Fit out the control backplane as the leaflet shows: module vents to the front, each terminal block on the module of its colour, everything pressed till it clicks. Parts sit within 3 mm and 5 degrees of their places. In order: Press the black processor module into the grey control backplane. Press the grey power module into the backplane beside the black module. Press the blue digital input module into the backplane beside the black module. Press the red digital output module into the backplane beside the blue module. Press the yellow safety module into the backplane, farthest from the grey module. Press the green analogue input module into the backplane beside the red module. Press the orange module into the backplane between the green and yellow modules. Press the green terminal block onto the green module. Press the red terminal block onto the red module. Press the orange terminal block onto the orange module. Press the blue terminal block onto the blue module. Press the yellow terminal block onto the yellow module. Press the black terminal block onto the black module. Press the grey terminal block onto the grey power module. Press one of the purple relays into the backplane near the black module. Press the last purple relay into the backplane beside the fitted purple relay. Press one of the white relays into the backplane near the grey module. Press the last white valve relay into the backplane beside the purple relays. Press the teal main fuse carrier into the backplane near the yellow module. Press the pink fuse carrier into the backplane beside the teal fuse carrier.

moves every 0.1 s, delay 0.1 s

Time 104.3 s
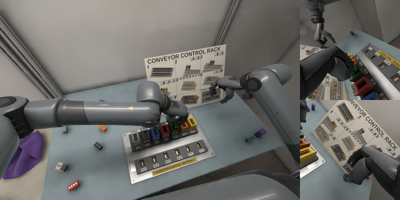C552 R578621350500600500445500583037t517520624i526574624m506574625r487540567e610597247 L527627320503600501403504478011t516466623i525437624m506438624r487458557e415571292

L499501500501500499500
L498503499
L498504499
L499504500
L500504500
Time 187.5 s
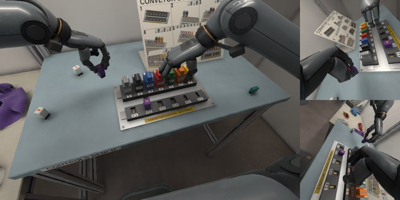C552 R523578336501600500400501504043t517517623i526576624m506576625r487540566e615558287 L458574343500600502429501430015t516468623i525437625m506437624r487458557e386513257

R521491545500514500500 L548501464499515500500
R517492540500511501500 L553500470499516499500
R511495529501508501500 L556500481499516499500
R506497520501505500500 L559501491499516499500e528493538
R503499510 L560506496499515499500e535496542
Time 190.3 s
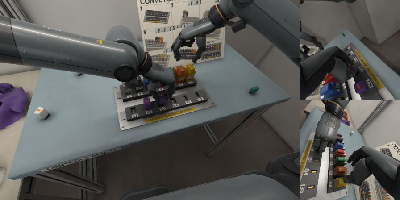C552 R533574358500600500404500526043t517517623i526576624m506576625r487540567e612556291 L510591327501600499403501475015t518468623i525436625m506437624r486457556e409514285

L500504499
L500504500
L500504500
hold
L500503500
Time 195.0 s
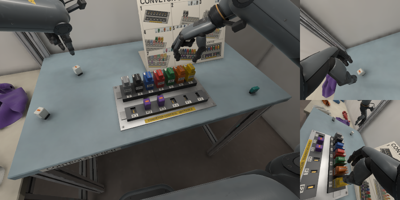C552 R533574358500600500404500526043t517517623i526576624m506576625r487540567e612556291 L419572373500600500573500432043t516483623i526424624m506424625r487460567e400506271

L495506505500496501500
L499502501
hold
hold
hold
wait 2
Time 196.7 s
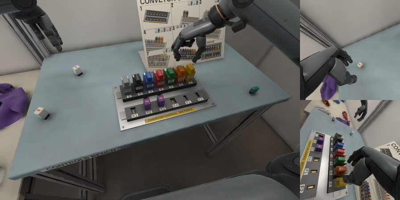C552 R533574358500600500404500526043t517517623i526576624m506576625r487540567e612556291 L419560361516598491550484415043t516483623i526424624m506424625r487460567e386517262

L478460468504514501500e483509465
L477461467505513504500e486508465
L478465468505512506500e490505467
L481470470504510507500e493504471
L484475474503508507500e496502476
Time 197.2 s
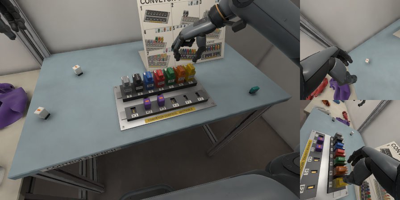C552 R533574358500600500404500526043t517517623i526576624m506576625r487540567e612556292 L407540344508600497528495404043t516483623i526424624m506424625r487460567e378522243

L488481480501506506500e498500482
L493487487501504504500e499500489
L497494494
L499499498
hold
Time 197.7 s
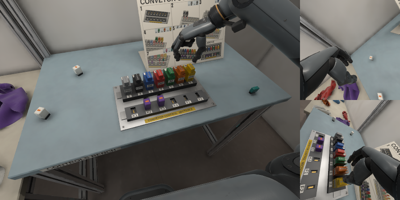C552 R533574358500600500404500526043t517517623i526576624m506576625r487540567e612557292 L402533336500600500520500402043t516483623i526424624m506424625r487460567e376522234

hold
R493501492
R484502483
R473504473
R464505466
R456506464
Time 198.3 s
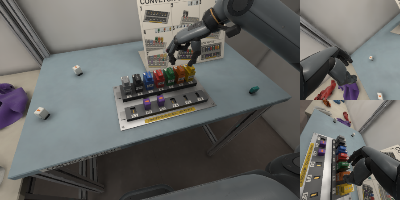C552 R524576349500600500404500527043t517517623i526576624m506576625r487540567e612557291 L402533336500600500520500402043t516483623i526424624m506424625r487460567e376522234

R451506464
R449507466
R447507468
R445507471
R443506475
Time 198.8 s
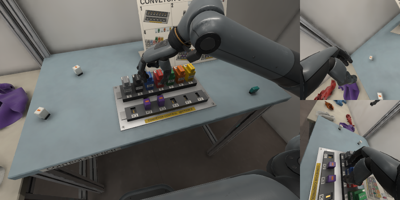C552 R500579332501600500404501526043t517517623i526576624m506576625r487540567e604560301 L402533336500600500521500402043t516483623i526424624m506424625r487460567e376522234

R442506478
R441506480
R440506483
R440505486
R439505488
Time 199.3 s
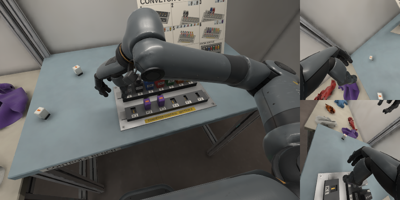C552 R465583318501600500403501526043t517517623i526576624m506576625r487540567e570564320 L402533336500600500521500402043t516483623i526424624m506424625r487460567e376522234

R439506490
R438506493
R438505495
R438505497
R438505498501500502500
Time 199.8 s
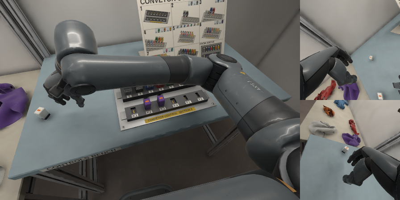C552 R431585313502600500403502526043t517517623i526576624m506576625r487540567e538562322 L402533336500600500521500402043t516483623i526424624m506424625r487460567e376522234

R442504500
R449504502
R462503502
R476502502
R489500503
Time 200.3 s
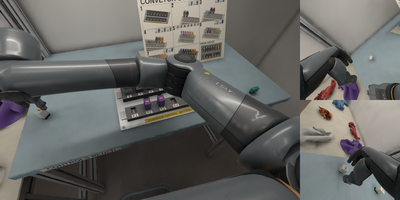C552 R405588312501600500403501526043t517517623i526576624m506576625r487540567e516558315 L402533336500600500521500402043t516483623i526424624m506424625r487460567e377522234

hold
hold
hold
hold
R500500500
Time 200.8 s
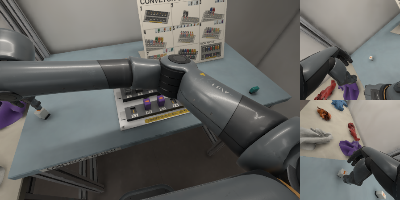C552 R403588313500600501403500526043t517517623i526576624m506576625r487540567e516558315 L402533336500600500520500402043t516483623i526424624m506424625r487460567e377522234

R501503500t500505500i500496500m500495500
R502509500
R502516500i500496500m500495500
R502520499t500503500i500496500m500495500e504507501
R501519499t500503500i500496500m500495500
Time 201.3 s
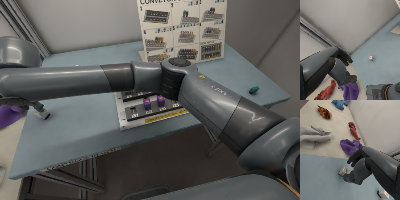C552 R404593313500600500403500526034t517522623i526572624m506571625r487540567e517560315 L402533336500600500521500402043t516483623i526424624m506424625r487460567e376522234

R500514500t500503500i500496500m500495500
R500508500t500503500i500496500m500495500
Rt500504500i500496500m500495500
Ri500496500m500495500
Rt500504500i500496500m500495500
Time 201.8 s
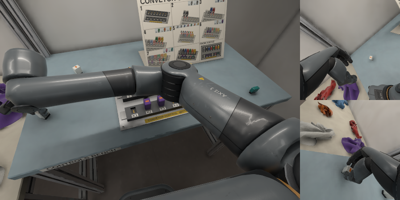C552 R404598313500600501403500526022t517526623i525566624m506563625r487540567e517562315 L402533336500600500521500402043t516483623i526424624m506424625r487460567e377522234

Rt499499500i500496500m500500499
Ri500496500m500501499
Rt500502500i500501500m500498499
Rt502519495i500494498m500490497r500500499
Rt504535487i499486495m500483493r500500497
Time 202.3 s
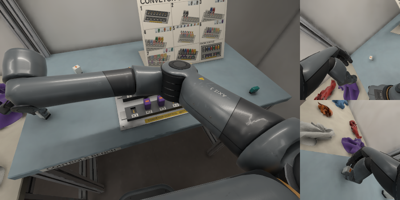C552 R404598313500600501403500526020t517526624i525563625m506562624r487540567e517562315 L402533336500600500520500402043t516483623i526424624m506424625r487460567e377522234

Rt506544478i498478490m500478488
Rt505541479r500500497
R502495500500499500500t506541479i498477490m500477488r500500497 L501504503500499500500
R505486500r500500497 L503511508500496500500
R517482501499497499500r500500497 L507521515500492500500
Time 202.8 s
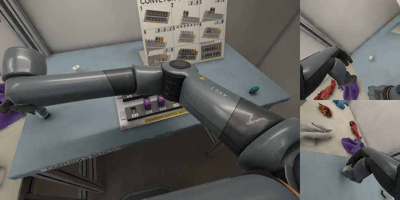C552 R404596313500600501403500525015t517530623i525562624m506561625r487540562e518562315 L402534337500600500522500402043t516483623i526424624m506424625r487460567e377522234

R536485502499493499500 L510531523500489500500
R551489503500490499500r500501497 L513539529500486501500
R560493503500488499500 L515544532500485501500
R562495503500487499500e556504511 L514546533501484500500
R562496502500487498500m500477487r500501499 L513546533501483500500e509515539
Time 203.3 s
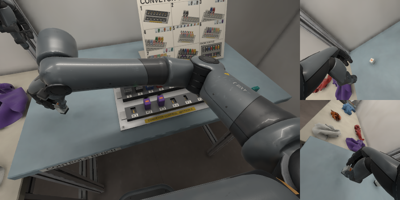C552 R428589314501600501400500509015t517530623i525562624m506561625r487541558e536563321 L408553351500600499545499411043t516483623i526424624m506424625r487460567e377527247

R562496502500487498500 L513546533500483500500e513515541
R563496502499487498500 L513546533501484500500e516518541
R563496502499487498500 L513544532501485501500e518520538
R562496502500487498500 L512540529501486501500e520519535
R560497502500487498500 L509532523501488500500e518514527
